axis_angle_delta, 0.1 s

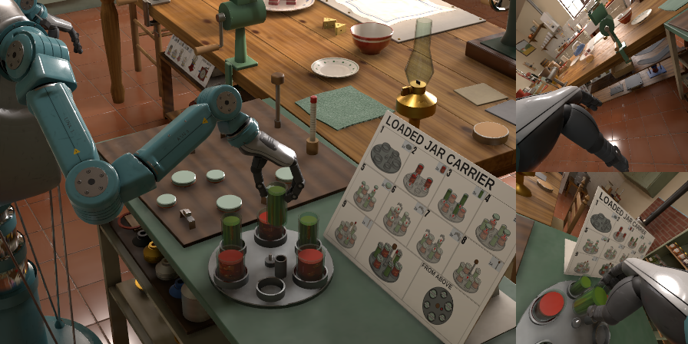R 346 -602 162, 1 0 -100, 60 -80 0, 35, tips 15 22 124, 21 73 125, 4 71 125. L 435 333 137, 0 0 -100, -97 -23 0, 96, tips 15 12 123, 21 -106 124, 4 -106 125. Base. Camera -605 -1576 1036, 58 63 -52, 73 -68 -1

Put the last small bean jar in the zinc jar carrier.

right position: -4.6 -4.0 0.0; rotation: 0.01 0.09 -1.00 4.0; gripper: 1.9; thumb: 0.3 3.2 -1.1; index: -0.1 -2.1 -0.6; middle: 0.0 -1.2 -0.4
left position: 0.0 0.0 0.0; rotation: 0.88 0.42 0.21 0.1
base: 0.0 0.0 0.0
